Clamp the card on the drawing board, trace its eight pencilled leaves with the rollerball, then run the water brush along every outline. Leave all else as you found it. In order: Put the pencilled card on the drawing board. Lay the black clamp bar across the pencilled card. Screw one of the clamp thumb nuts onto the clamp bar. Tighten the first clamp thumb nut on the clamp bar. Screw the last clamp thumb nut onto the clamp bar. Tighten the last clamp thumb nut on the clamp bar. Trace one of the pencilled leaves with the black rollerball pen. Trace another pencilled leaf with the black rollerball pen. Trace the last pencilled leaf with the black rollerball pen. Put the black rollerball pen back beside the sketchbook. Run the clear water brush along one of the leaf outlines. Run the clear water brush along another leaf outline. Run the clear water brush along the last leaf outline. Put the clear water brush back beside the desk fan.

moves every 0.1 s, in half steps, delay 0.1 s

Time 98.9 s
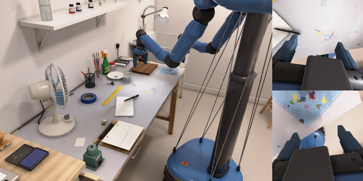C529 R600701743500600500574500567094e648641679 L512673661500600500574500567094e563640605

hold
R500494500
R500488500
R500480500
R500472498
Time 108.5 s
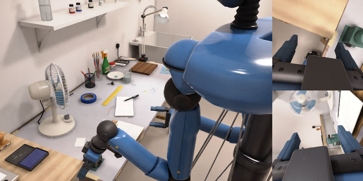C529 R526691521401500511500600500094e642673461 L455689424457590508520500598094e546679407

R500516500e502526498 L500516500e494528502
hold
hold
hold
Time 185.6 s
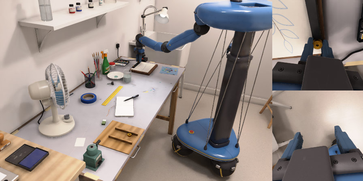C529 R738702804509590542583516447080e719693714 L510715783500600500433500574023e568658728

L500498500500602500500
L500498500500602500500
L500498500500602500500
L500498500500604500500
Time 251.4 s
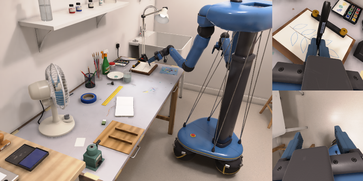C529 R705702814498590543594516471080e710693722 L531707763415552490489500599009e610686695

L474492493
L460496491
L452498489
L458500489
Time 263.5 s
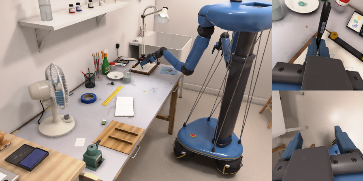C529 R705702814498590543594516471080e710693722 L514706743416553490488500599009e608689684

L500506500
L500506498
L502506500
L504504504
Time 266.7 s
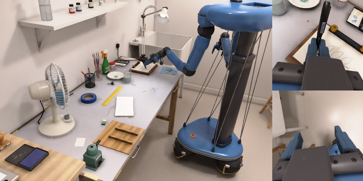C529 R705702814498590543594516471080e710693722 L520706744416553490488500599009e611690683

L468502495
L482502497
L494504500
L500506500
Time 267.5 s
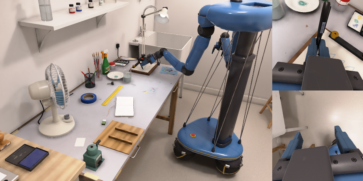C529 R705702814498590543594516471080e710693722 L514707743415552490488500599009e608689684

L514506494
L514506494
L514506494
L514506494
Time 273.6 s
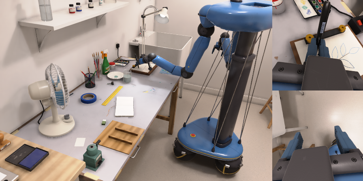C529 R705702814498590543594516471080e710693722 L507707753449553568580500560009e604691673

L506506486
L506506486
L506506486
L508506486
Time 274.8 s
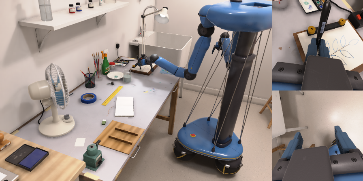C529 R705702814498590543594516471080e710693722 L511707747449553568580500560009e610692669

L514506496
L514506496
L510500498
L502496502
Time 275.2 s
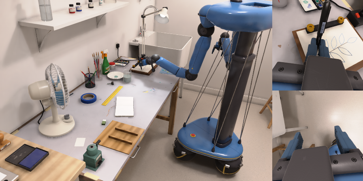C529 R705702814498590543594516471080e710693722 L514707746449553568580500560009e612693668

L487492518
L471492537
L465498545
L467500543
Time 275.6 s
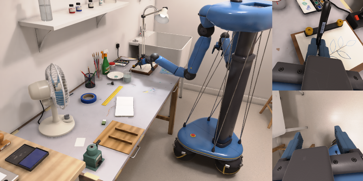C529 R705702814498590543594516471080e710693722 L511706750449554568580500560009e608692671

L481504525
L494504506
L500504500
L502506500
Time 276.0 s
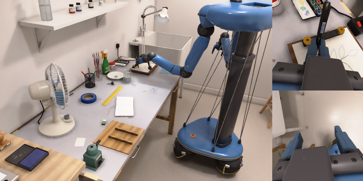C529 R705702814498590543594516471080e710693722 L506707756449554568580500560009e603690674

L504504498
L510506496
L512506496
L514506494
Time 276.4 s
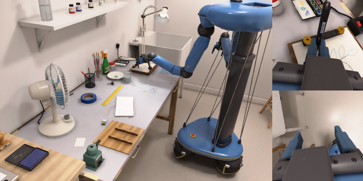C529 R705702814498590543594516471080e710693722 L507707756449553568580500560009e603690674

L514506494
L514506494
L514506492
L512506492
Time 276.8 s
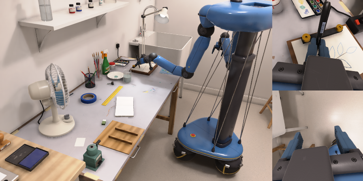C529 R705702814498590543594516471080e710693722 L509707755449553568580500560009e605691673

L512506492
L512506490
L512506488
L512506488
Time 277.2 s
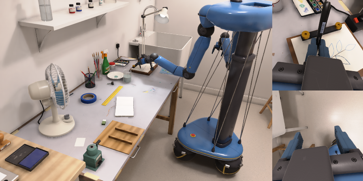C529 R705702814498590543594516471080e710693722 L511707753449552568580500560009e608692671

L510506488
L508506488
L506506486
L506506484
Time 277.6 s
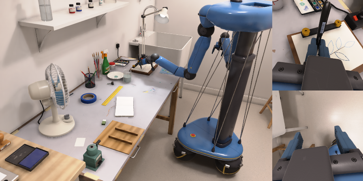C529 R705702814498590543594516471080e710693722 L513707751449553568580500560009e609692670

L504506484
L504506486
L502506486
L502506486
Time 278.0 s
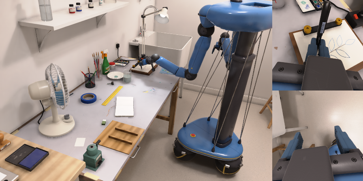C529 R705702814498590543594516471080e710693722 L514707749449553568580500560009e611692669

L502506484
L500504484
L500500488
L500496498
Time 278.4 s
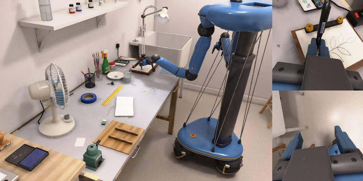C529 R705702814498590543594516471080e710693722 L514707746449553568580500560009e612692668

L496492512
L493492526
L491496540
L490498552
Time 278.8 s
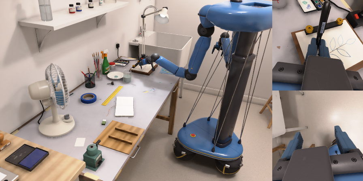C529 R705702814498590543594516471080e710693722 L513706748449553568580500560009e610692669

L488498556
L490500552
L491500544
L493500532
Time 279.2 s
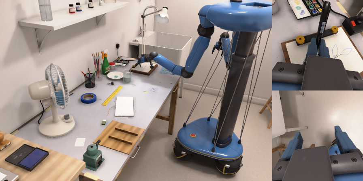C529 R705702814498590543594516471080e710693722 L510706760449554568580500560009e604690675

L496500516
L500500504
hold
hold
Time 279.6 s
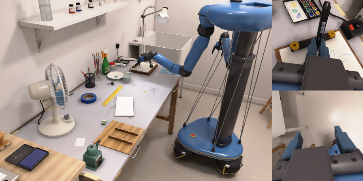C529 R705702814498590543594516471080e710693722 L510706765449554568580500560009e602689678

L500502498
L500504500
L500506500
L500506498
L502506494
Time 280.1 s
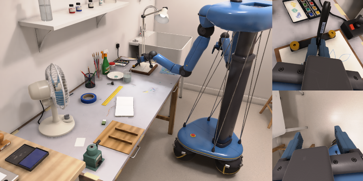C529 R705702814498590543594516471080e710693722 L509707765449553568580500560009e602689678

L502504490
L502504486
L502504486
L504504486
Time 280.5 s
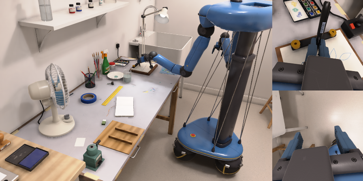C529 R705702814498590543594516471080e710693722 L510707763449553568580500560009e603690677

L504504486
L504506488
L504506486
L504506486
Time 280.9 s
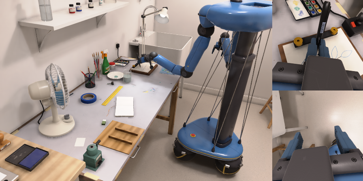C529 R705702814498590543594516471080e710693722 L510707761449553568580500560009e604690675

L506506486
L508506486
L508506486
L510506486
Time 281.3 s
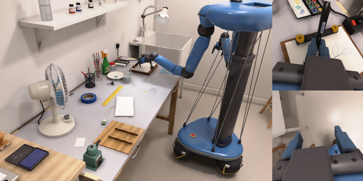C529 R705702814498590543594516471080e710693722 L511707758449553568580500560009e606691674

L510506488
L512506490
L512506490
L512506492
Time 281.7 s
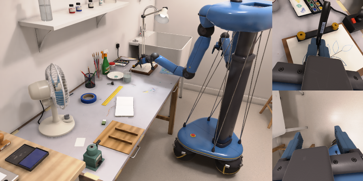C529 R705702814498590543594516471080e710693722 L513707756449552568580500560009e608691672

L512504494
L514504494
L516504494
L514504496
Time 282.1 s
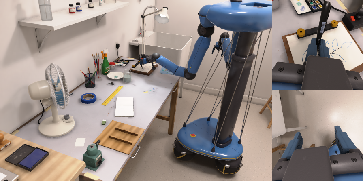C529 R705702814498590543594516471080e710693722 L515707755449553568580500560009e610692671

L512504496
L510500498
L504494502
L494492512
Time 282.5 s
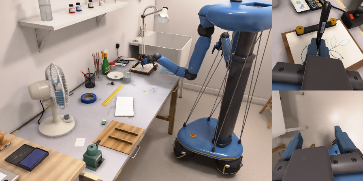C529 R705702814498590543594516471080e710693722 L517707754449553568580500560009e611692670

L483492523
L475496535
L471498541
L473500537
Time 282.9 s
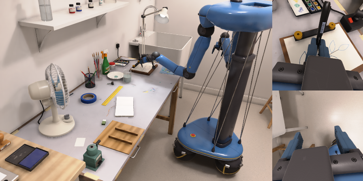C529 R705702814498590543594516471080e710693722 L514706759449554568580500560009e607691673

L481502527
L490502514
L498504504
L500506500
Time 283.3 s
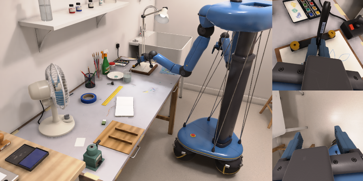C529 R705702814498590543594516471080e710693722 L510706765449554568580500560009e602689678

L500506498
L504504496
L510504494
L512504494
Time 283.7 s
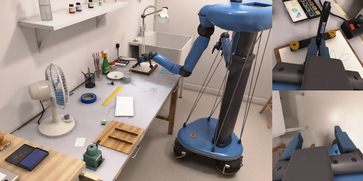C529 R705702814498590543594516471080e710693722 L510707765449553568580500560009e602690677

L512504494
L512504494
L512504492
L512506492
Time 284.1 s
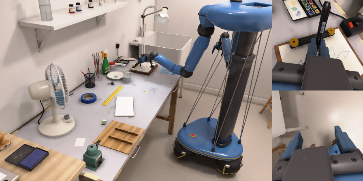C529 R705702814498590543594516471080e710693722 L512707763449553568580500560009e604690676

L512506492
L512506490
L512506490
L512506490
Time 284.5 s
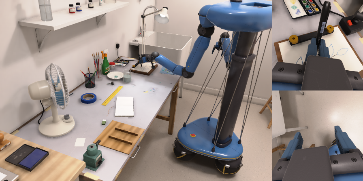C529 R705702814498590543594516471080e710693722 L514707762449553568580500560009e606691674

L512506488
L510506486
L508506486
L506506486
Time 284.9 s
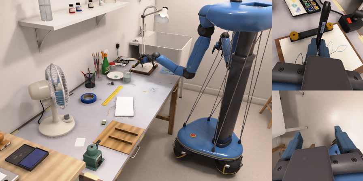C529 R705702814498590543594516471080e710693722 L516707760449553568580500560009e608692673

L506506486
L504504486
L504504486
L502504486
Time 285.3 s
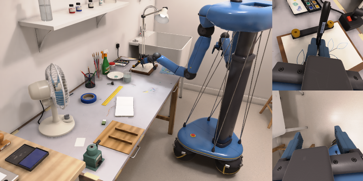C529 R705702814498590543594516471080e710693722 L517707757449553568580500560009e610692671

L500504486
L500504484
L500504486
L500500490
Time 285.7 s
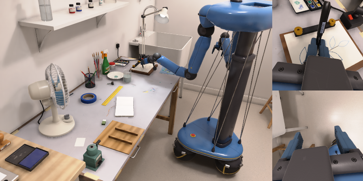C529 R705702814498590543594516471080e710693722 L517707755449553568580500560009e611692670

L500494498
L498492512
L495492528
L491496542
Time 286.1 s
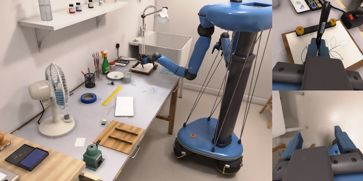C529 R705702814498590543594516471080e710693722 L517706755449554568580500560009e611692670

L490496552
L488498554
L488500552
L491500544
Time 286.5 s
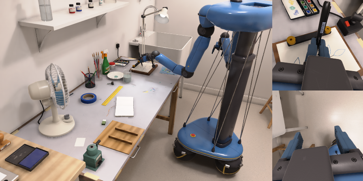C529 R705702814498590543594516471080e710693722 L514706765449554568580500560009e605690676

L495500532
L496500516
hold
hold
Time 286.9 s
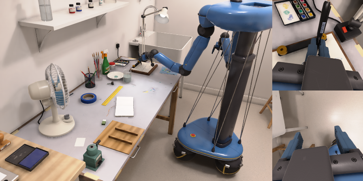C529 R705702814498590543594516471080e710693722 L513706773449554568580500560009e601689681

hold
L500502500
L500506500
L500508500
L500508498
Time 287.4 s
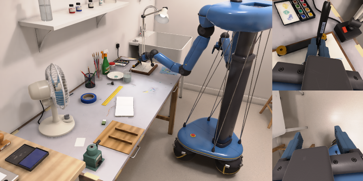C529 R705702814498590543594516471080e710693722 L513707773449553568580500560009e601689681

L500504494
L500504490
L502506486
L502506486
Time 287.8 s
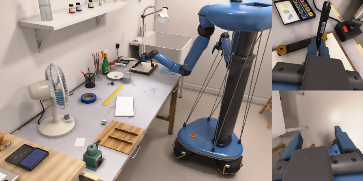C529 R705702814498590543594516471080e710693722 L513707772449553568580500560009e602689680

L502506486
L502506484
L502506484
L502506484
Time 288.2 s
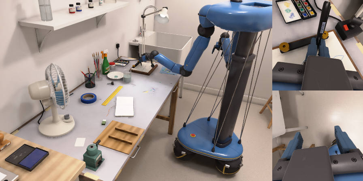C529 R705702814498590543594516471080e710693722 L513707770449553568580500560009e603689679

L504506486
L506506486
L506506486
L506506486
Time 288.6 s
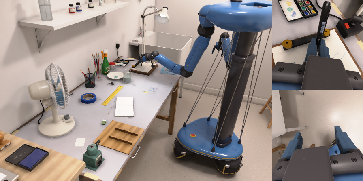C529 R705702814498590543594516471080e710693722 L514707767449553568580500560009e604690677

L508506486
L510506486
L510506488
L510506490
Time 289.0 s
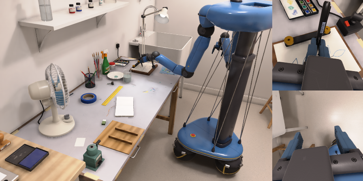C529 R705702814498590543594516471080e710693722 L515707765449552568580500560009e606691675

L510506490
L512506492
L512506492
L514506494
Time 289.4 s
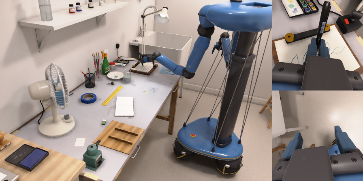C529 R705702814498590543594516471080e710693722 L517707763449553568580500560009e608691674

L514506494
L512504494
L508500496
L502494502
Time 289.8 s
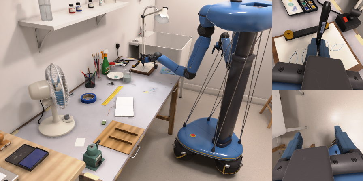C529 R705702814498590543594516471080e710693722 L519707762449553568580500560009e610692672

L489492520
L473492541
L467496549
L469500545
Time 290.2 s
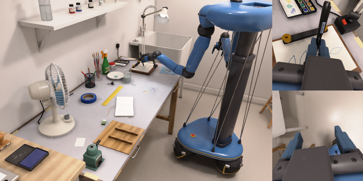C529 R705702814498590543594516471080e710693722 L517706766449553568580500560009e606691676

L481504527
L494506508
L502506498
L504506498
